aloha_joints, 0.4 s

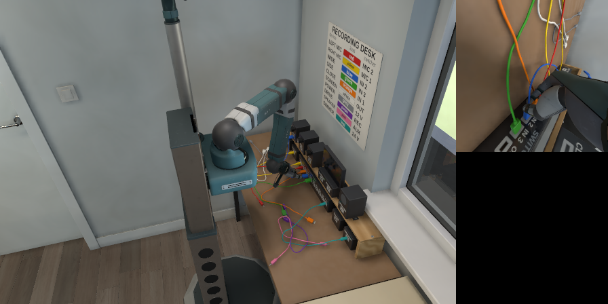R joints -35 79 118 -67 -81, 434 228 41, 79 -17 -59, -2 96 -29, 0, tips 15 38 123, 16 55 125, 6 44 66. Torso joints 772. Base. Camera -81 -1004 1219, 11 79 -60, 98 -20 -9
[-0.619, 1.378, 2.063, -1.169, -1.415, 0.00, 0.015, 0.038, 0.123, 0.016, 0.055, 0.125, 0.006, 0.044, 0.066, 0.772, 0.000, 0.000, 0.000]

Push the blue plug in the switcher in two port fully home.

[-0.603, 1.371, 2.049, -1.147, -1.417, 0.00, 0.015, 0.040, 0.123, 0.017, 0.054, 0.124, 0.006, 0.044, 0.067, 0.772, 0.000, 0.000, 0.000]
